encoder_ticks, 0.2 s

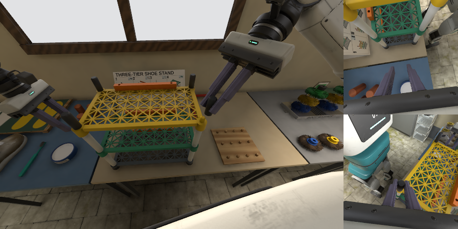R joints 81 63 -51 112 132 -96 -49, 333 -172 381, -21 60 -77, 95 32 0, 21. L joints 72 46 -53 74 86 -106 -76, 529 303 219, -5 -26 -97, -98 20 0, 38. Torso joints 394. Base. Head -15 47. Camera 147 -20 582, 66 -18 -73, -26 -97 0
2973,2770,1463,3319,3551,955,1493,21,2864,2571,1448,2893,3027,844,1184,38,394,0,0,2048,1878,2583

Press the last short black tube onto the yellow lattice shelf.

2963,2761,1459,3330,3538,978,1503,0,2863,2572,1448,2892,3027,845,1184,38,394,0,0,2048,1879,2582
